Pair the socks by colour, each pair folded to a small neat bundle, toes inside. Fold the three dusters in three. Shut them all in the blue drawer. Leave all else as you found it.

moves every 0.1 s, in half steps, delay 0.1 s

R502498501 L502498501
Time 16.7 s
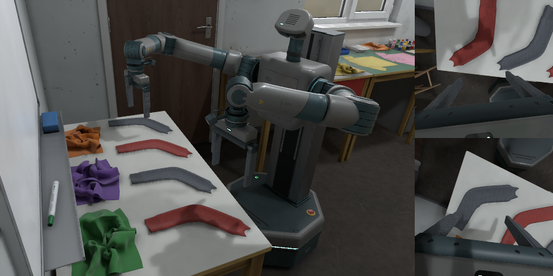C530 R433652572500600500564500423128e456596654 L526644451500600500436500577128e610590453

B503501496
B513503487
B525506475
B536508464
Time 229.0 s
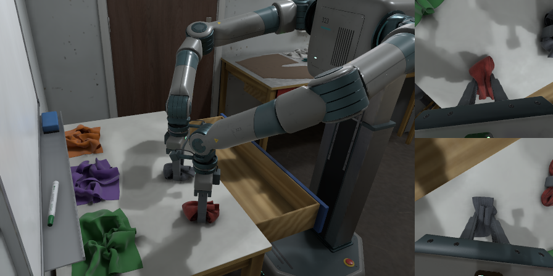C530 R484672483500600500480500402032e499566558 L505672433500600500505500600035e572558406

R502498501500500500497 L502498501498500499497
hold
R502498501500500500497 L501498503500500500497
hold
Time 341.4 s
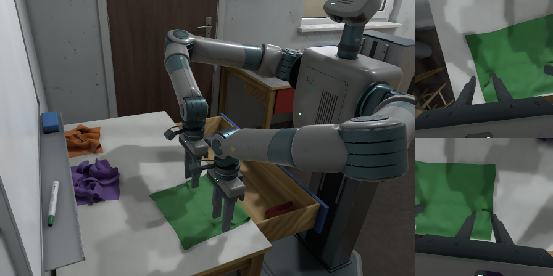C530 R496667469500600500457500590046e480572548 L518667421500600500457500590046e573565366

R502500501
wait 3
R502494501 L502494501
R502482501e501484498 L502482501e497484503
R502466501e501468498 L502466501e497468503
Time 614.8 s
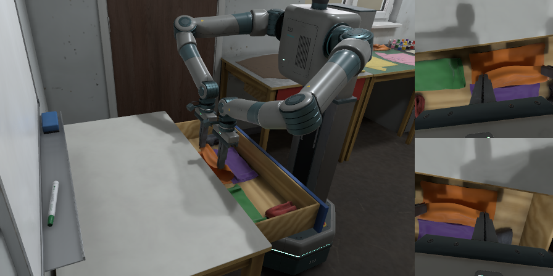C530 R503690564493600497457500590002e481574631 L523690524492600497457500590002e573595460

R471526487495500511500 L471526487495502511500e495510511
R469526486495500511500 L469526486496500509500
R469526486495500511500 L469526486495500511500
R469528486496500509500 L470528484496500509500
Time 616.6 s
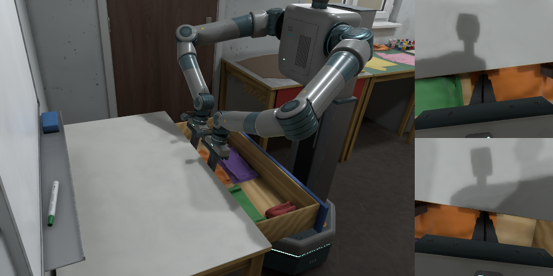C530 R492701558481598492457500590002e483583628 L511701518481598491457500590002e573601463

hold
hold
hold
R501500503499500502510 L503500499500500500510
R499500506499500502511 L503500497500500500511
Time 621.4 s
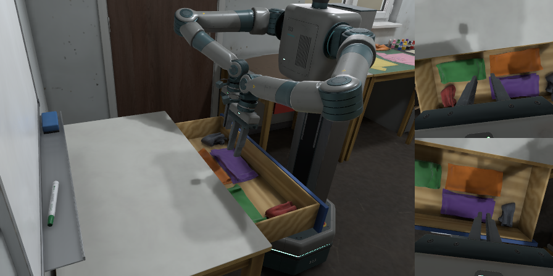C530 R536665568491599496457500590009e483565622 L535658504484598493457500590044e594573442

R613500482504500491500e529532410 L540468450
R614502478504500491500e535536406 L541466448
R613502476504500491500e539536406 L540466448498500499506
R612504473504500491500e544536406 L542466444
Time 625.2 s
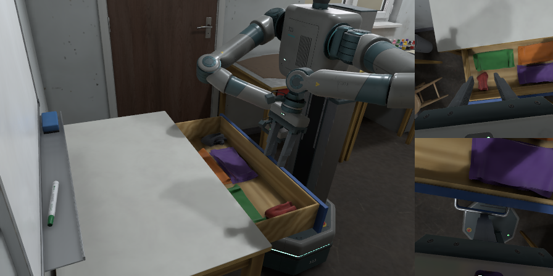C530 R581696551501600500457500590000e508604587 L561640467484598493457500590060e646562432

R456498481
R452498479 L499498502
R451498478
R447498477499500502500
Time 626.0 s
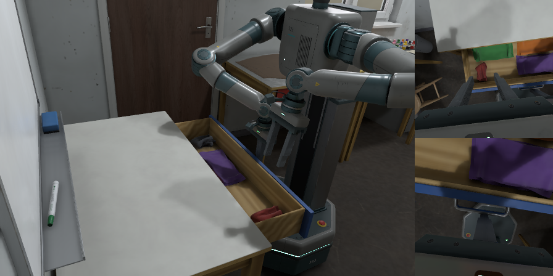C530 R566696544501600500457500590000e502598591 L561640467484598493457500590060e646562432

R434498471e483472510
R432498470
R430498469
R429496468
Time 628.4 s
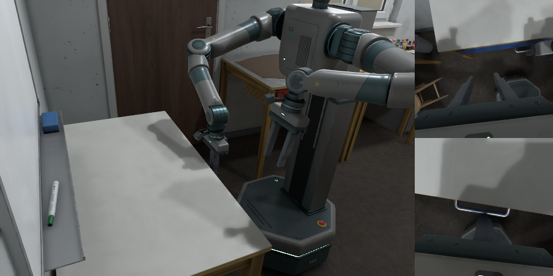C530 R516696521501600500457500590000e497590595 L561640467484598493457500590060e646562432

R488498497
hold
hold
hold
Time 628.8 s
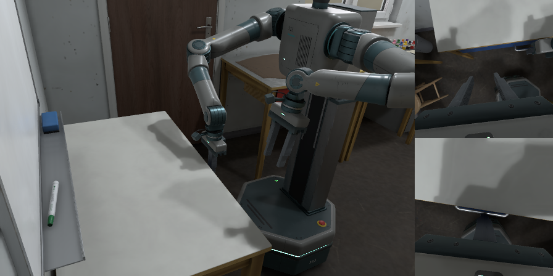C530 R515696520500600500457500590000e498590595 L561640467484598493457500590060e646562432

hold
R497498501
R496498500
R494498499
R494498499
hold
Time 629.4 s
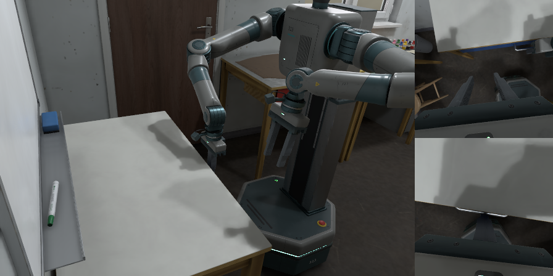C530 R514696520500600500457500590000e498590595 L561640467484598493457500590060e646562432

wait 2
R496498500
R494498499
R492498499
hold
R490498498
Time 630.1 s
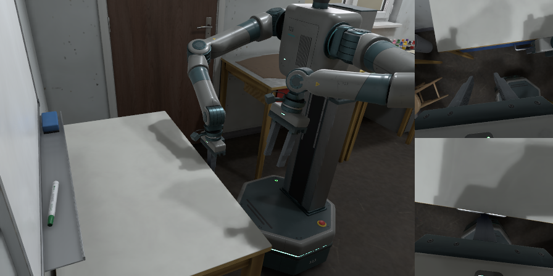C530 R514696520501600500457500590000e498591595 L561640467484598493457500590060e646562432

hold
hold
R501496503
R513494510
R527492518
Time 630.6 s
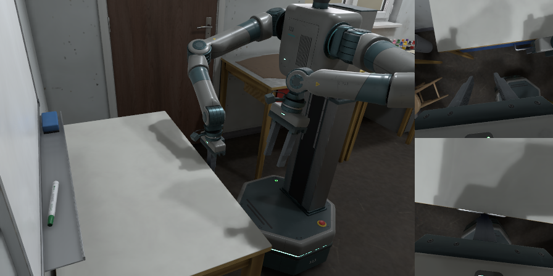C530 R514696520500600500457500590000e498590595 L561641467484598493457500590060e646562432

R540490529499500502510
R540482537
R534472546499500502507
R524456559499500502500e471462535
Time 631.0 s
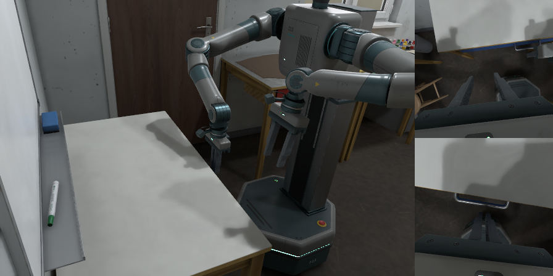C530 R520693525499600500457500590017e495588598 L561640467484598493457500590060e646562432

R513442574499500502509
R505430588498500504500
R499424596498500504509
R494422598498500504500
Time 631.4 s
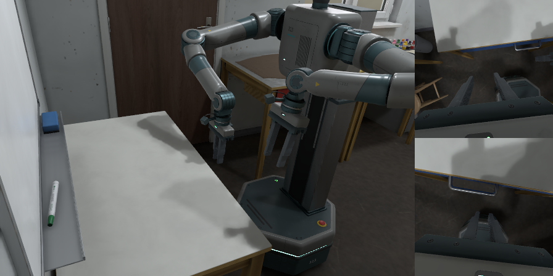C530 R521684537497600498457500590035e489580607 L561641467484598493457500590060e646562432

R488424597498500504503
R481428597499500506500e468436582
R478434595499500506504e472438584
R473434600499500506500e477440592 Le497500503
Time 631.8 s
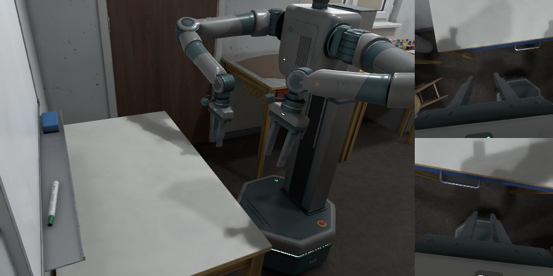C530 R519672552494600497457500590042e483570621 L561640467484598493457500590060e646562432

R469436604498500505504e477444606
R465432609498500505500e484444615
R463436613498500505503e488446626
R461436612499500506500e494444627
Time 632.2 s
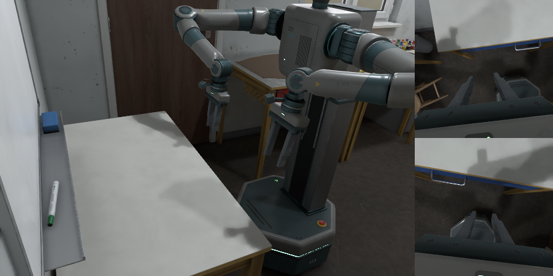C530 R513662569491599495457501590049e480561639 L561641467484598493457500590060e646562432

R461436612499500506504e503448628
R463440608499500506500e510450627
R464446602498500505503e517456625
R466452592498500505500e521464621
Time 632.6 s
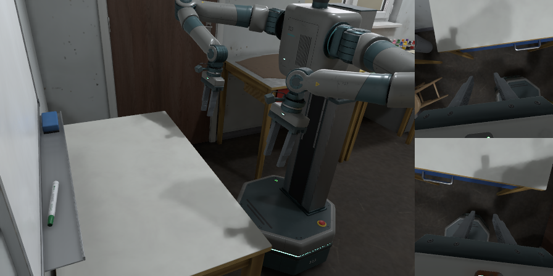C530 R507652586487599494457500590056e481553660 L561641467484598493457500590060e646562432

R471456581498500505504
R477464566
R484472552
R490482533501500503500
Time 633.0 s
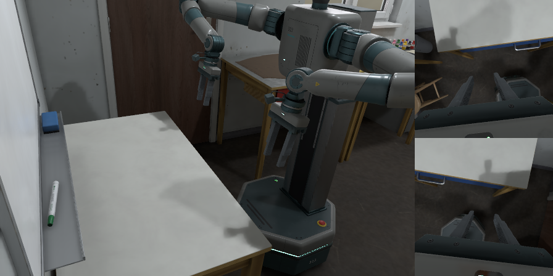C530 R502646597485599492457501590060e484549676 L561640467484598493457500590060e646563432

hold
R499496508
hold
hold
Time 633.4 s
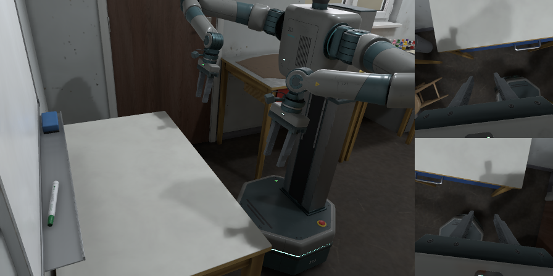C530 R502645599484598493457500590060e485548678 L561640467484598493457500590060e646563432

hold
hold
hold
hold
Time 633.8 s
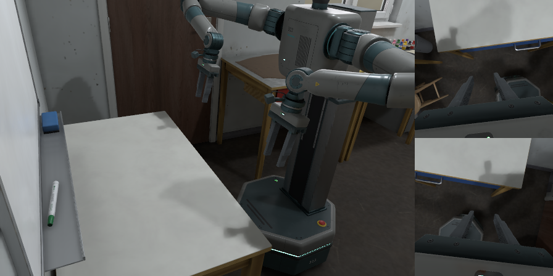C530 R502645599484598493457500590060e485548678 L561640467484598493457500590060e646563432

hold
hold
hold
hold
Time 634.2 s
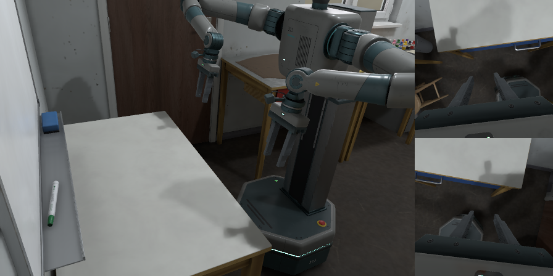C530 R502645599484598493457500590060e485548678 L561640467484598493457500590060e646563432

done
